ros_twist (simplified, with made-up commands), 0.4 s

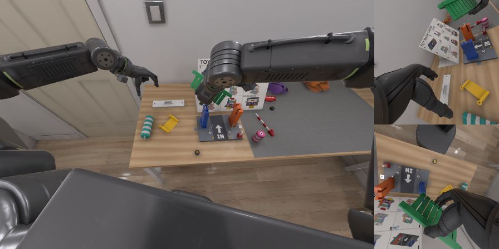R 490 8 305, 87 -7 -48, -42 40 -82, 55, tips 13 6 104, 20 74 105, 6 74 105, -8 36 47, -18 35 43. L 503 279 255, 0 0 -100, -82 57 0, 76, tips 13 5 105, 20 -84 105, 6 -84 105, -8 -34 55, -18 -33 49. Base. Head 13 56. Camera 123 17 623, 54 12 -83, 22 -98 0

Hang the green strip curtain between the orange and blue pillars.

right_twist: {linear: {x: 0.156, y: -0.141, z: -0.076}, angular: {x: -0.37, y: -0.65, z: 0.55}}
right_gripper: {position: 0.040}
right_thumb: {thumb_x: 0.000, thumb_y: 0.000, thumb_z: 0.000}
right_index: {index_x: 0.000, index_y: 0.000, index_z: 0.000}
right_middle: {middle_x: 0.000, middle_y: 0.000, middle_z: 0.000}
right_ring: {ring_x: 0.000, ring_y: 0.000, ring_z: 0.000}
right_little: {little_x: 0.000, little_y: 0.000, little_z: 0.000}
left_twist: {linear: {x: 0.000, y: 0.000, z: 0.000}, angular: {x: 0.00, y: 0.00, z: 0.00}}
left_gripper: {position: 0.076}
left_thumb: {thumb_x: 0.000, thumb_y: 0.000, thumb_z: 0.000}
left_index: {index_x: 0.000, index_y: 0.000, index_z: 0.000}
left_middle: {middle_x: 0.000, middle_y: 0.000, middle_z: 0.000}
left_ring: {ring_x: 0.000, ring_y: 0.000, ring_z: 0.000}
left_little: {little_x: 0.000, little_y: 0.000, little_z: 0.000}
cmd_vel: {linear: {x: 0.000, y: 0.000}, angular: {z: 0.000}}
head: {pan: 0.00, tilt: 0.00}
